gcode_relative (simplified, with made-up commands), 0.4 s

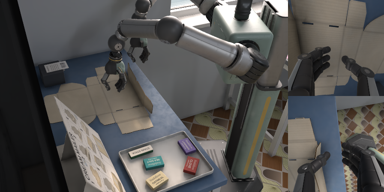R 479 -258 877, 1 0 -100, -96 -29 -1, 29, tips 0 -24 145, 23 23 146, 0 22 147, -23 22 147. L 612 6 888, 11 4 -99, 95 29 11, 29, tips 0 24 145, 23 -22 147, 0 -23 146, -23 -23 147. Base. Camera 561 1248 1820, -6 -78 -62, -100 7 1

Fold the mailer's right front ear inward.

T1 G91 G1 X30.6 Y2.1 Z-19.3 A-0.4 B1.1 C-0.8 S33.4
T1 M100 (thumb) 0.0 -1.1 0.1
T1 M100 (index) 0.0 1.0 0.1
T1 M100 (middle) 0.0 1.1 0.1
T1 M100 (ring) 0.0 1.0 0.1
T2 G91 G1 X3.6 Y0.3 Z-69.4 A-0.7 B2.6 C-0.9 S23.2
T2 M100 (thumb) 0.0 -0.2 1.6
T2 M100 (index) 0.0 1.2 0.8
T2 M100 (middle) 0.0 1.8 1.3
T2 M100 (ring) 0.0 1.2 0.8
